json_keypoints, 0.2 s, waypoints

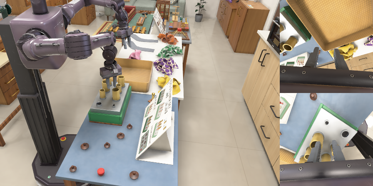R 404 -96 239, -1 4 -100, -88 -47 -1, 28. L 483 308 306, 20 -17 -96, 66 76 0, 36. Base. Camera 537 -1143 937, 2 81 -58, 100 -1 3
{"right": {"points": [406.0, -100.9, 359.3, 425.5, -85.1, 239.6, 383.5, -107.4, 239.2]}, "left": {"points": [458.8, 328.4, 422.0, 501.0, 328.8, 306.2, 464.2, 286.4, 306.3]}, "base": [0.0, 0.0, 0.000]}

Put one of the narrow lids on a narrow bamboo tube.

{"right": {"points": [386.2, -150.8, 349.3, 405.0, -134.7, 229.5, 363.1, -157.4, 229.3]}, "left": {"points": [460.3, 327.4, 422.0, 501.9, 328.3, 306.0, 464.8, 286.1, 306.0]}}
